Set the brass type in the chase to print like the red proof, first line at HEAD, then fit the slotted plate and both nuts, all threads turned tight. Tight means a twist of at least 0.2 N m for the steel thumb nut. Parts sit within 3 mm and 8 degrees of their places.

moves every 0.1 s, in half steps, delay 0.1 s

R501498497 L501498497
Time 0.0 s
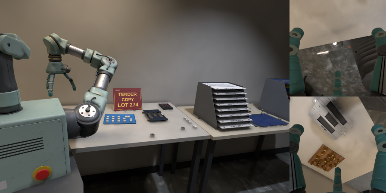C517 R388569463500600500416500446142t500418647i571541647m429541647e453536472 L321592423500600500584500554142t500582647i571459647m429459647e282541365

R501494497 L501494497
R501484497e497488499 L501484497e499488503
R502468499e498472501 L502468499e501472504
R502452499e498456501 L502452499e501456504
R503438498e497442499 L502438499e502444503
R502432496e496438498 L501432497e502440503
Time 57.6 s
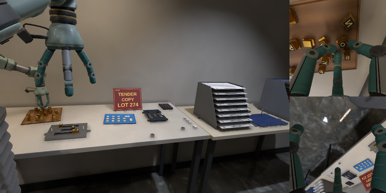C517 R450534360500600500457500590142t500418647i571541647m429541647e450501294 L318625538500600500430500572022t500534647i510494646m490494647e279537486

L499524498
L499516498
L498508497
hold
hold
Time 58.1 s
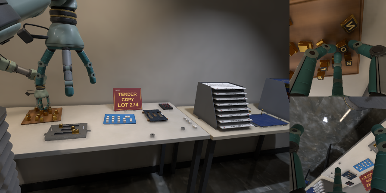C517 R450534360500600500457500590142t500418647i571541647m429541647e450501294 L318629538500600500430500572022t500534647i510494646m490494647e280538487

hold
L499496498
hold
Lt500485500i492505497m508505496
hold
Lt500487500
Lt500484497i492506495m508506495
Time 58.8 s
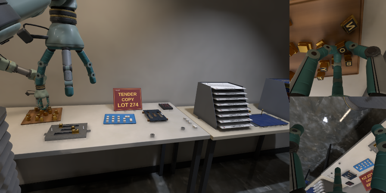C517 R450534360500600500457500590142t500418647i571541647m429541647e450501294 L318629538500600501430500572013t500526649i507495646m493495646e280538487

Lt500479493i489509491m512509491
Lt500475490i486512489m514512489
Lt500472486i487514489m513513489
Li488516489m512515489
Lt500472485i489517488m511517488
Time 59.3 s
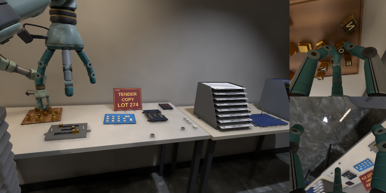C517 R450534360500600500457500590142t500418647i571541647m429541647e450501294 L318629538500600501430500572011t500523649i506494645m494494645e280538487

hold
hold
L501480497
L501458497
L499422498500500500500
L498400497
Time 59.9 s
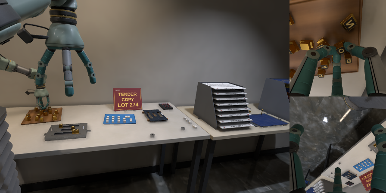C517 R450534360500600500457500590142t500418647i571541647m429541647e450501294 L318624538500600500430500572011t500523649i506494645m494494645e279537486

L498414497
L498446497
hold
hold
hold
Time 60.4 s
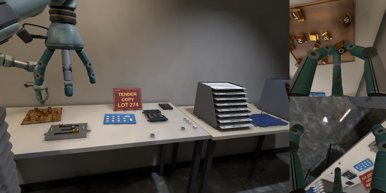C517 R450534359500600500457500590142t500418647i571541647m429541647e450501294 L318614538500600500430500572011t500523649i506494645m494494645e277534484

hold
L524496474501504502500
L548496450501508502500e501508502
L583496420501512502500
L605496402504516502500
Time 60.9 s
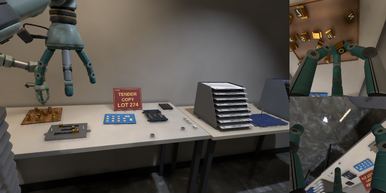C517 R450534360500600500457500590142t500418647i571541647m429541647e450501294 L324614533499600501433499574011t500523649i506494645m494494645e277534484

L621496389504520502500
L627496385504524502500
L628498382504526502500
L627498380504526502500
L627498380504526502500
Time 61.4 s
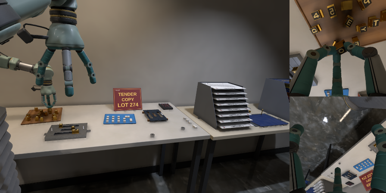C517 R450534360500600500457500590142t500418647i571541647m429541647e450501294 L346614513498600503444496583011t500523649i506494645m494494645e282537487

L626496383504528502500
L626496383504528502500
L628496382504528502500e633554533
L628496382504526502500e648552526
L626496383503524501500
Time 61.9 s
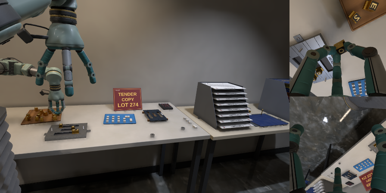C517 R450534360500600500457500590142t500418647i571541647m429541647e450501294 L374614488497600507462492592011t500523649i506494645m494494645e307550495

L618498389503520501500
L606504399503518501500
L585512418503512501500
L564518437502508499500
L537514463
